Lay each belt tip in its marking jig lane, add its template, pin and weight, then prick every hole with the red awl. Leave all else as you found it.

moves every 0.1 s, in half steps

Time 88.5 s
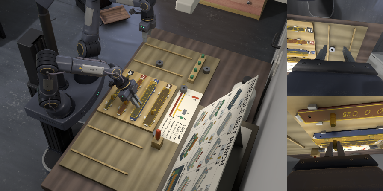C551 R495866535551582475543500590012e394787533 L505838632500600500543500590052e436788667

hold
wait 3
R496508502502502500500
R496518504
R496522504
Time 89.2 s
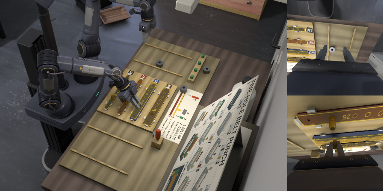C551 R495869535551583476544499590012e395787533 L505838632500600500543500590052e436788667

R498518502500500502518
R498510500
hold
hold
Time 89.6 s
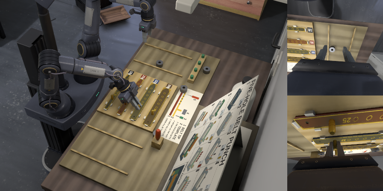C551 R495871535550583476544500590014e397788534 L505838632500600500543500590052e436788667

hold
hold
hold
hold
R498486500 L493498487500500500480
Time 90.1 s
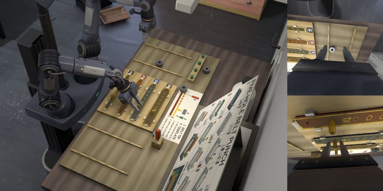C551 R495870535550583476544500590030e397788534 L505838631500600500543500590052e436788667

R498470500 L489498471498502498500
R496446500 L487498448498504496500
R494426499502500502500 L493498431497504494500
R488414497505500509500 L510498423497506494500
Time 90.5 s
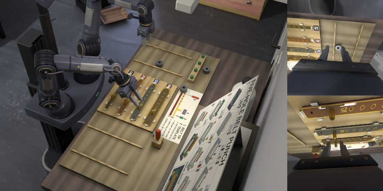C551 R495860535550583476544500590030e393787533 L504838622503600499545500589039e437788665

R481414490507500515500 L533498429497506494500
R472426481508498517500 L556498441497506494500
R462440476508498517500 L575498455495506493500
R449450467508500517500 L594498465495506491500
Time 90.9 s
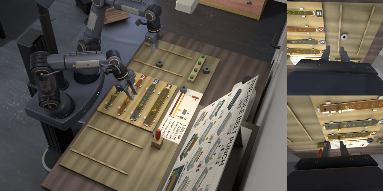C551 R489844531540590482543500590030e388787530 L516838608507600496549500587032e446788653

R438460457508500517500 L609500475495508491500
R427474448508500517500 L618500482493508491500e575532431
R416484441508500521500 L622504488493508489500
R408494434510500523500 L615510492495508489500
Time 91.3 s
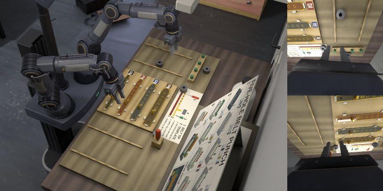C551 R472838519525596488543500590030e380787528 L544839604513599491555501584032e462794638

R402498432512500523500 L609518493495508489500
R399500429512500523500 L599530494495506491500
R402500432510500523500 L585540495
R410500436510500523500 L573554497
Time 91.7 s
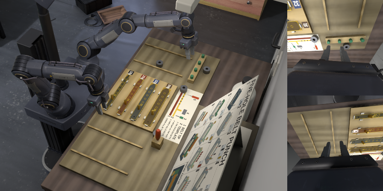C551 R451838503509600497543499590030e371788526 L565847602517598488558501582032e481810631

R425500448508500519500 L557564498498500498500
R447500464505500513500 L538570498
R464500478501500508500 L524572498
R483500490 L510554501
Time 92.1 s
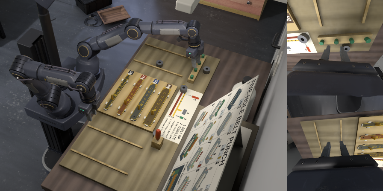C551 R442838497501600500542499591030e369788526 L573860602517598487558501582032e489819629

R494500497500502502500 L502536502
L498516502
hold
hold
hold
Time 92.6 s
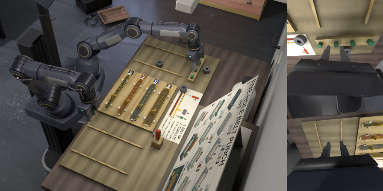C551 R441838496500600500543500590030e369788526 L573865602517598487558501582032e488818630

hold
hold
R498498502
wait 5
L498508504
L497518506500500498500
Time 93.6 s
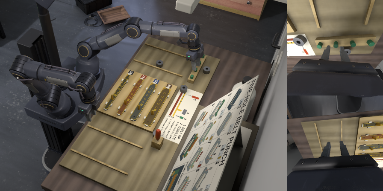C551 R441838496500600500543500590030e369788526 L573866602517598487558501582032e488818630

L497522506
L498518504
L498514502
L498510502
